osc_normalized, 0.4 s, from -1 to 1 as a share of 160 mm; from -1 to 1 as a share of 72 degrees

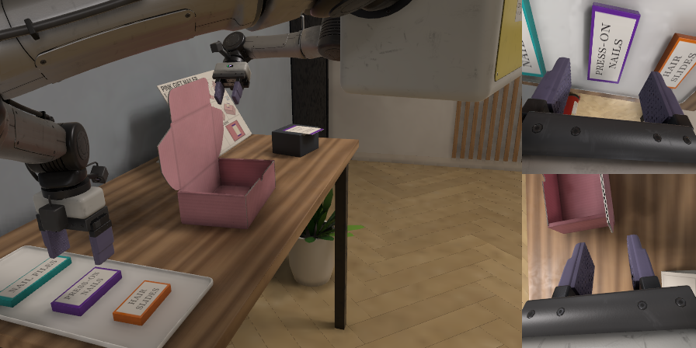R 650 -230 1002, -28 66 -69, 92 39 0, 40. L 442 355 867, 0 -1 -100, -94 -35 0, 79. Base. Camera -195 646 1207, 61 -72 -34, -78 -63 -5

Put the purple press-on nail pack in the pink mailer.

[0.000, 0.000, 0.000, 0.000, 0.000, 0.000, 0.15, 0.008, -0.027, -0.136, 0.000, 0.000, 0.000, -0.68, 0.000, 0.000, 0.000]
